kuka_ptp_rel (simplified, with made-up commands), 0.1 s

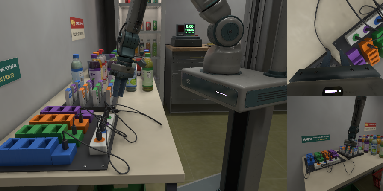R joints 24 34 -1 130 -110 -10 -40, 462 -143 94, 26 5 -96, 77 59 24, 29. Torso joints 592. Base. Camera 706 685 357, -38 -87 -30, -92 40 0

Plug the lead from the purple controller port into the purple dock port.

PTP_REL {A1 -0.17, A2 0.75, A3 0.89, A4 0.11, A5 -0.50, A6 3.21, A7 -2.44}
GRIP(32.1)
